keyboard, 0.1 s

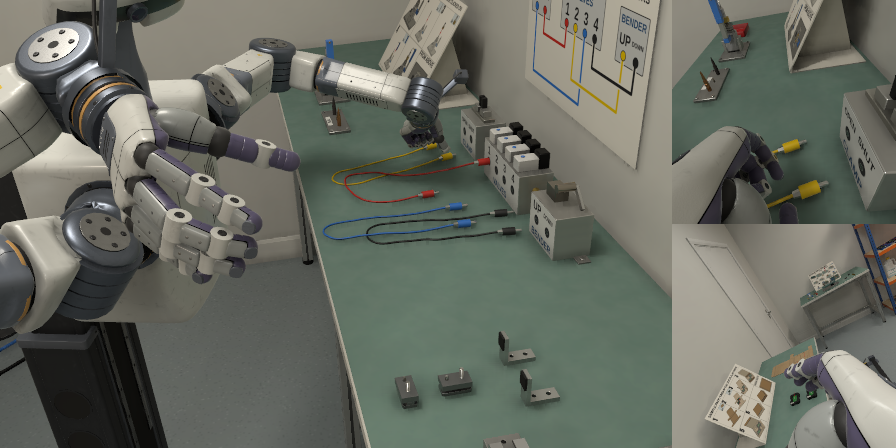R -66 231 451, 92 35 -18, -17 -7 -98, 96, tips 15 -12 123, 21 106 124, 4 106 125, -13 107 122, -28 104 102. L 180 692 1507, 41 89 19, 42 0 -91, 13, tips 17 -27 107, 17 -67 108, 7 -43 74, -10 -40 66, -21 -39 59. Base. Camera 734, -4 50 86, 100 7 0

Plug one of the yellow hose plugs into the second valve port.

L> d1 f2 w2
